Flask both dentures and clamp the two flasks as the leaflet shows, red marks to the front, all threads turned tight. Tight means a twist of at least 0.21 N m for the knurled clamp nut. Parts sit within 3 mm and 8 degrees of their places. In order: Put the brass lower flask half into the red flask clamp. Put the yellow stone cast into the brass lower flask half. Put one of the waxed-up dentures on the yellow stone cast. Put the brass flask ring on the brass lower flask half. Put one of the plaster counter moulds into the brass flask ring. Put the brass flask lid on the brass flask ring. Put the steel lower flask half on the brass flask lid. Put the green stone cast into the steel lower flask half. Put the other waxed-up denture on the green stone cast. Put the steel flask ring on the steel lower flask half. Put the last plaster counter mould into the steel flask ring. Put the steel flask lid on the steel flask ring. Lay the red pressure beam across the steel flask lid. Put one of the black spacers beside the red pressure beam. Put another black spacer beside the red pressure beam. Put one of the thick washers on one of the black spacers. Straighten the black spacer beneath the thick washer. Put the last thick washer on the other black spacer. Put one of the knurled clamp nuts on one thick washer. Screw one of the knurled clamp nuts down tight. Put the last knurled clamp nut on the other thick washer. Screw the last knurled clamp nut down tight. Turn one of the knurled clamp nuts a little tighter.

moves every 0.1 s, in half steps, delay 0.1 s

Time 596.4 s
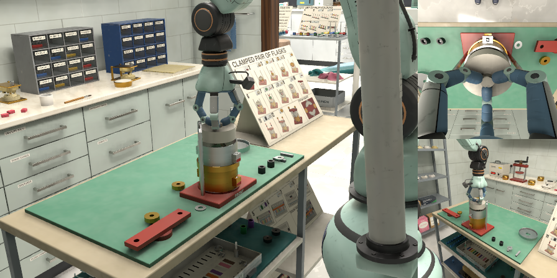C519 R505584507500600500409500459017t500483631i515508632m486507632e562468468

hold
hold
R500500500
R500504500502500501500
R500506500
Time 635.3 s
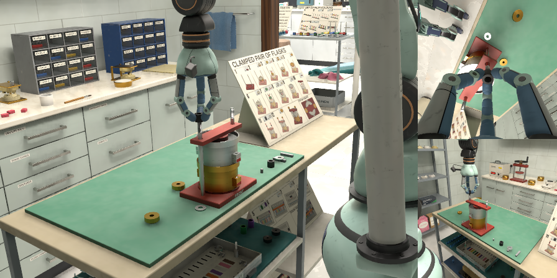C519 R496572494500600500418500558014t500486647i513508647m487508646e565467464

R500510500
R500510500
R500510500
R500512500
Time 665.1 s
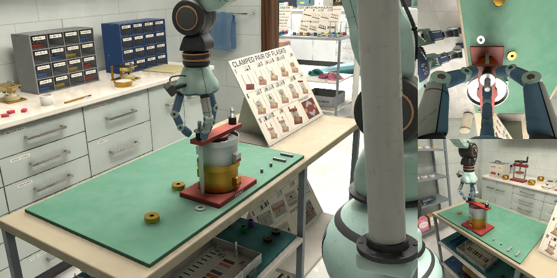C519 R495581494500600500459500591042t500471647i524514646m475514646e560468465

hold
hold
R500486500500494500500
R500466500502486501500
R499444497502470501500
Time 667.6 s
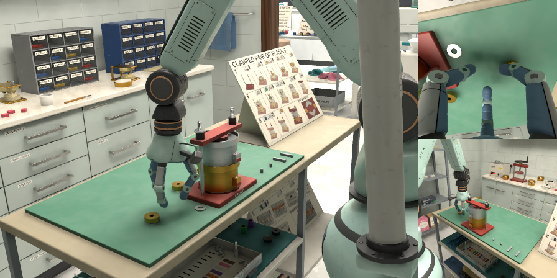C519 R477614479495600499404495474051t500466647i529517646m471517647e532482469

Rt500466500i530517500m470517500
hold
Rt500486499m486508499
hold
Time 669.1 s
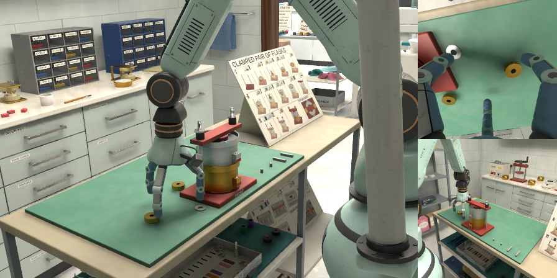C519 R478616479495600499404495474120t500432646i559534646m442534647e531483470

R499510502
R500510500
R500510500
R500510500
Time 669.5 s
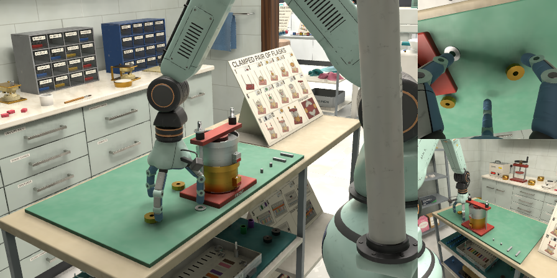C519 R478618479495600499404495474120t500432646i559534646m442534647e530484470

R500510500
R500510500
R500510500
R500510500
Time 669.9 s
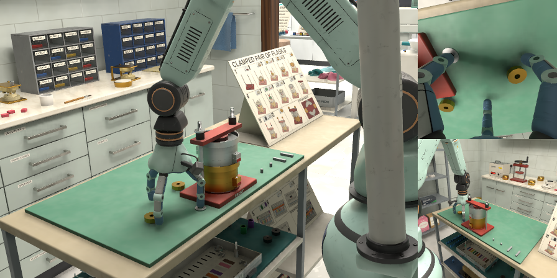C519 R478620479495600499404495474120t500432646i559534646m442534647e528485470

R500500500
hold
hold
hold
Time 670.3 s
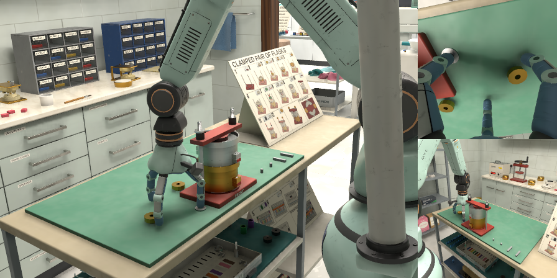C519 R478620479496600499404495474120t500432646i559534646m442534647e528485470

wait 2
R492500497
R485502495
R480502495
R480502495
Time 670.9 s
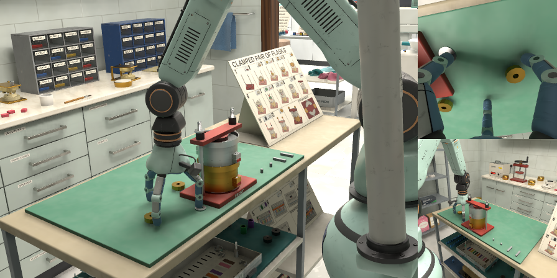C519 R476620479495600499404495474121t500431646i559534646m442534647e527486470

R482502496
R482500496t500502501
R480500495
R481500493t500503501
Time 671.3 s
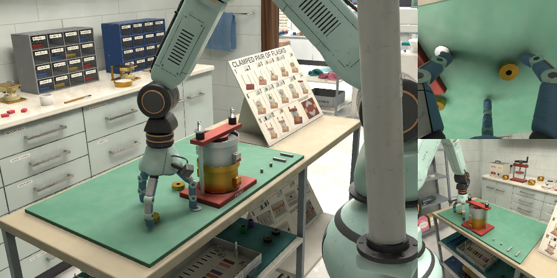C519 R472620478496600499404495474121t500431646i559534646m442534647e525488470

R483502494
R481502493
R480502495
R482502496t500504500
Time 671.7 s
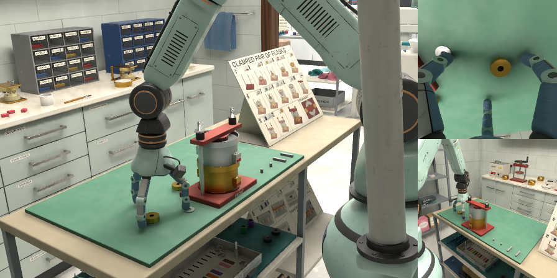C519 R468620476496600499404496474121t500431647i559534646m442534647e523489469

R488502498
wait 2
Rt500499500
Rt500497500i502501500m498501500
Rt500493501i506503501m494503501
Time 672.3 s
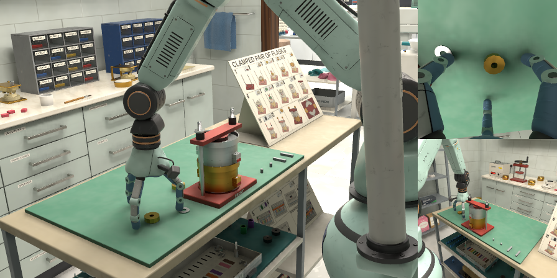C519 R466620476496600499404496474120t500432646i559534647m441534647e522490469

Rt500488501i510505501m490506501
Rt500489500i510506500m490506500
hold
Rt500495499
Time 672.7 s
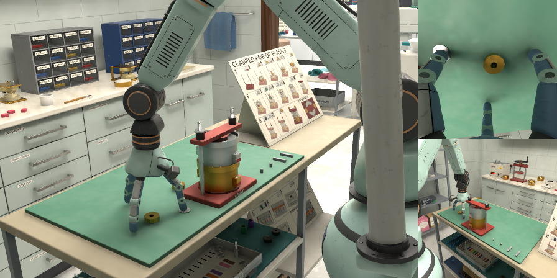C519 R466620476496600499404495474142t500421647i571541647m430541647e522490469

Rt500496499
hold
Rt500497499
R500500500
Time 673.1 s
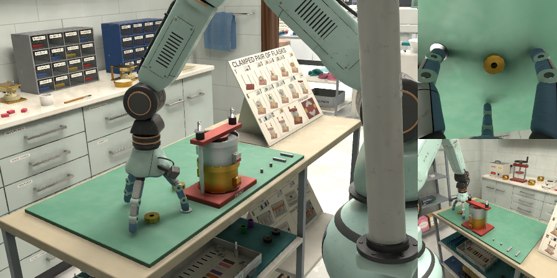C519 R466620476496600499404495474142t500418647i571541647m429541647e522490469

R500500500
R500498500t500504500i496497500m504498500
R506484502501502498500t500513501i489494500m510494500
R516468503501504496500t500513501i490494500m510494500
R541460510501512496500t500511500i491495500m509495500
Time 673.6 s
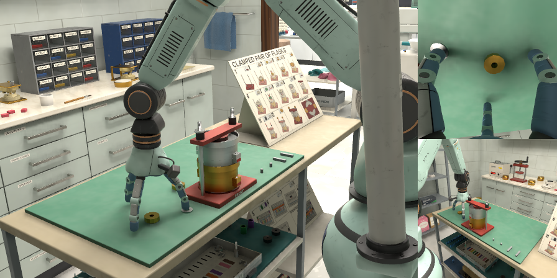C519 R467618476497600499403496475132t500425647i564537647m436537647e525487468

R567464519501520496500t500507499i491495499m509495499
R573484521501522496500t500505500i491495500m509495500
R564510516499520496500t500505500i490494500m509494500
R538528511499512497500t500506500i490494500m510494500
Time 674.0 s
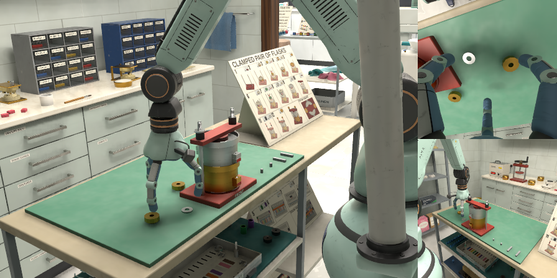C519 R480613480499600500401499488110t500435647i553531647m447531647e533481469

R513534505501504498500t500508500i490494500m510494500
R502524501t500508500i490494500m510494500
Rt500509500i490494496m510494496
Rt500508499i490494492m510494492
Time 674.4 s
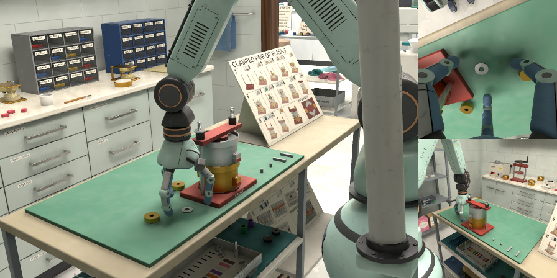C519 R484618481500600500400500492085t500444647i541524647m458524647e531483470

R500500500t500508500i489494488m511494488
Rt500510498i490494489m511494489
Rt500512493i490494493m510494493
Rt500512490i497498497m504498497
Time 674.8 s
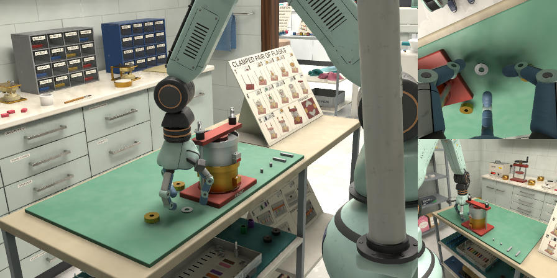C519 R484618481500600500400500492056t500455646i527516634m472516634e531483470

Rt500512488i496498499m504498499
Rt500511492i498499500m502499500
Rt500508497i499500500m501500500
Rt500497504i497498499m503498499
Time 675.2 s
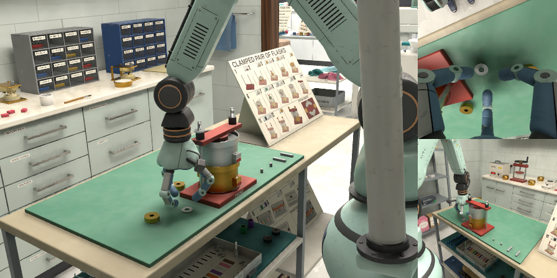C519 R484618481500600500400500492039t500471633i523513632m477513632e531483470

Rt500493503i499500500m501500500
Rt500500498
Rt500504496
Rt500505497m499500500
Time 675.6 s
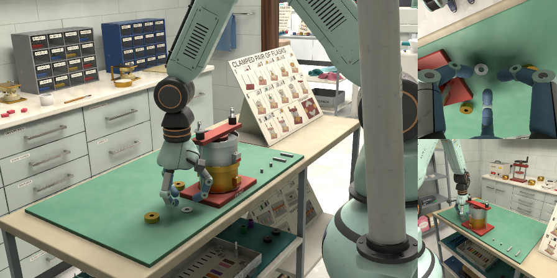C519 R484618481500600500400500492039t500469634i522513632m478513632e531483470

Ri502501500m497501500
R500490500499500502500t500495504i513507510m487507510
R500474500499500504500t500486512i521512514m479512514
R487462495501494504500t500470513i527515511m474515511
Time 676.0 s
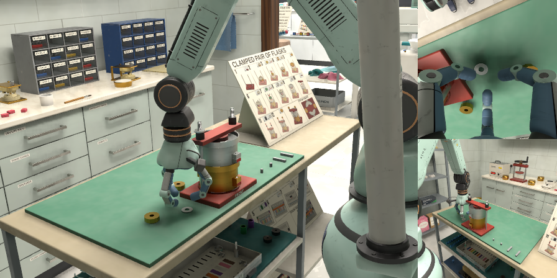C519 R484616481499600500400499492049t500469635i528517638m471517638e533482470

R465456490501486504500t500466509i526515505m474515505
R446470485499480504500
R434492483499476504500
R445514487499480502500
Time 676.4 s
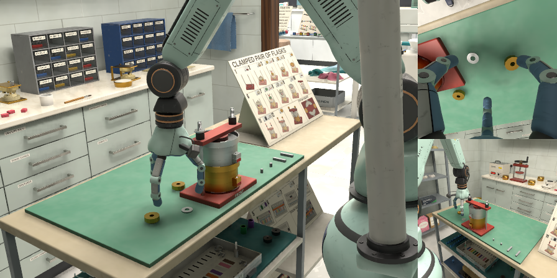C519 R475609478495600499402495481116t500434647i557533646m443533646e532482468

R471526492
R491522497
hold
hold
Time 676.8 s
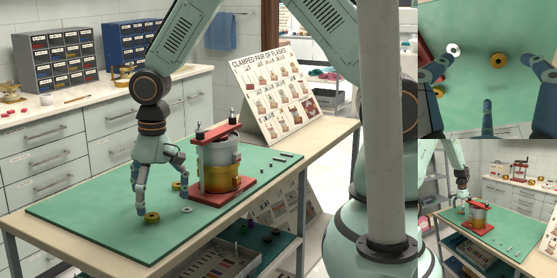C519 R469613477495600499403495474119t500432647i558534646m441534646e528485468

R502500501500498500500
R501504503
R503506503
R503508503
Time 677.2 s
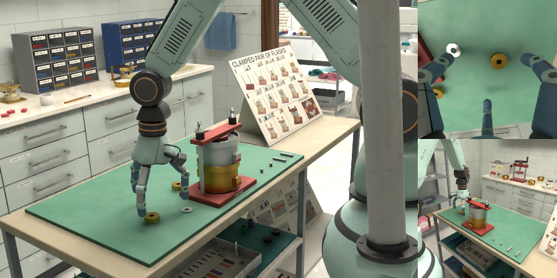C519 R469614477495600499404495474119t500432647i558534646m441534646e528485469

R503510503
R503512503
R502510501
R500510500
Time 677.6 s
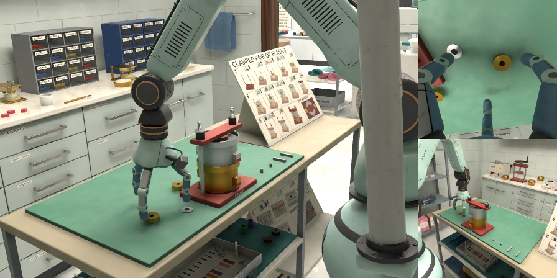C519 R470616478495600499404495474119t500432647i558534646m441534646e527486469

R500512500
R500512500
R500510500
R500510500
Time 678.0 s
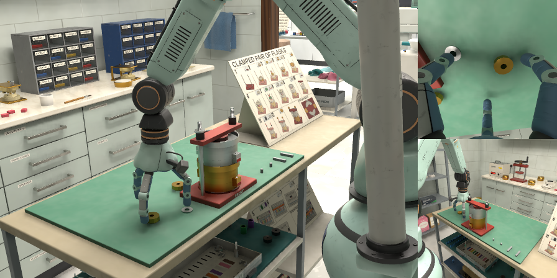C519 R470618478495600499404495474119t500432647i558534646m441534646e525487469

R500510500
R500510500
R500510500
R500500500
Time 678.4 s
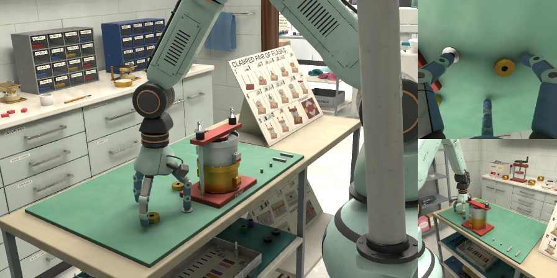C519 R470620478496600499404495474120t500432646i558534646m441534646e524488470

hold
hold
hold
hold
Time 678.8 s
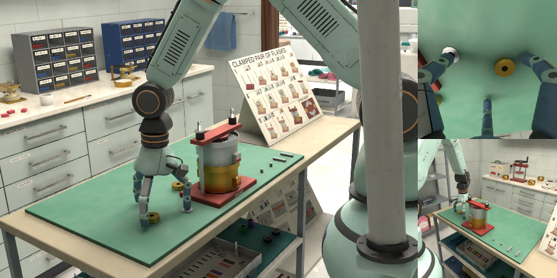C519 R470620478495600499404495474119t500432647i558534646m441534646e525488470

hold
R491500497
R483502494
R479502493
R480502495
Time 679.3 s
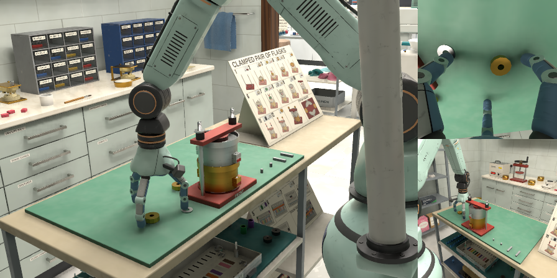C519 R467620477496600499404496474120t500431646i558534646m441534646e523489469

R486500497
hold
hold
hold
R500482500501500498500t500515500i489493500m511494500
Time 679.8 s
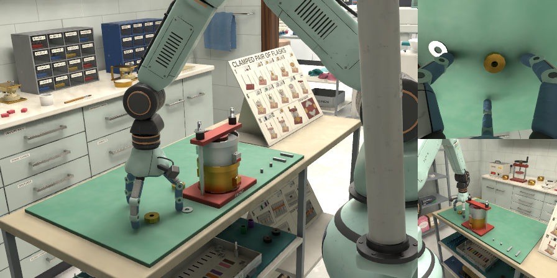C519 R466620477495600499404495474120t500432647i558534646m441534646e522490469

R506464502501502496500
R531460509501510496500i489494500m511494500
R559470514499518496500i489494500m511494500
R574492519499522496500i489494499m511493500
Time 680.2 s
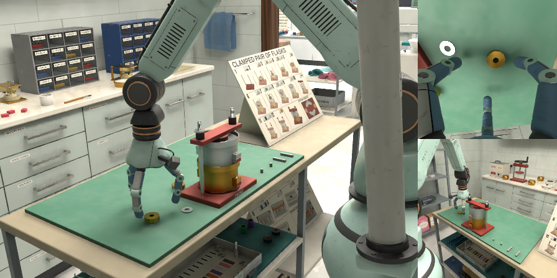C519 R470613478498600500402498478093t500446647i547527646m452528646e529484469

R574512519501522496500t500503500i489494496m511494497
R549526513501516498500t500506500i490494491m510494492
R521530505t500508500i488493488m512493487
R506520502t500512494i490494490m510494489
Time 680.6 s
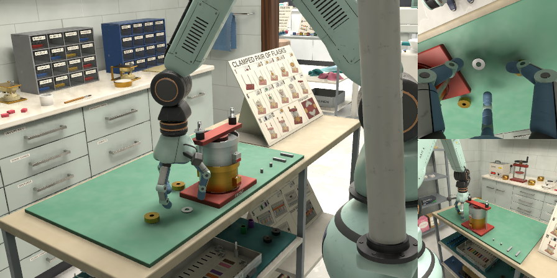C519 R483616481499600500400499492068t500450647i533519640m467520641e532483470

Rt500512491i491495494m509495493
Rt500512488i497498498m503498498
R500500500500502500500t500512491i497498500m503498500
Rt500509495
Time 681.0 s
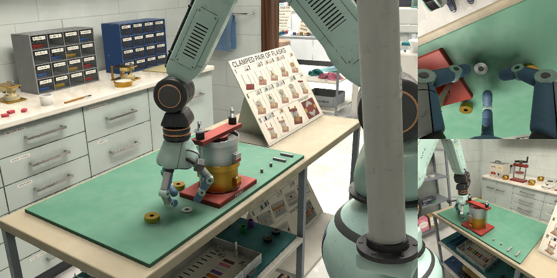C519 R483618481499600500400499492044t500466636i524514633m476514633e531483471

R500502500500500500500t500505500i499499499m501499499
R500500500t500496504i495497498m505497498
Rt500497500i499500500m501500500
Rt500500498i500500501
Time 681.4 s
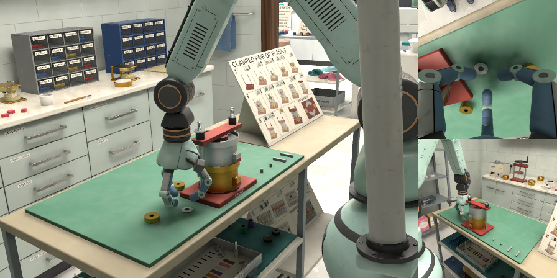C519 R483618481499600500400499492037t500470636i521512632m479512632e531483471

Rt500503497i502501501m498501501
Ri504502500m497502500
R500488500t500495503i513508510m487507510
R498472499499500502500t500485511i523513514m477513514
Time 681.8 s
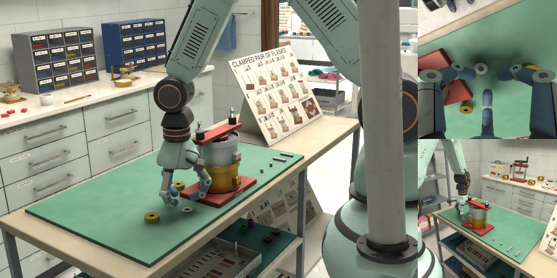C519 R483617481499600500400499492043t500471634i525515635m475515635e532483470

R485460495501494504500t500469513i529517512m471516512
R465456490500486506500t500467509i526515505m474515505
R446472483499478504500
R436496482499474502500t500489500
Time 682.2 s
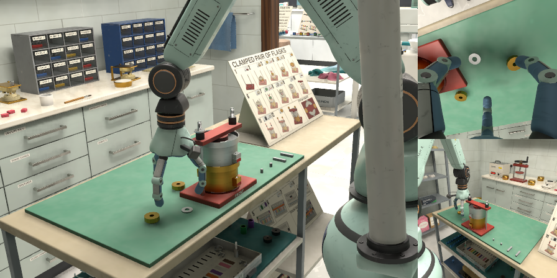C519 R476609479496600499402496483114t500436647i556533647m444532647e534481468

R450516487499480502500
R473526493499490502500
R492520497t500499500
hold
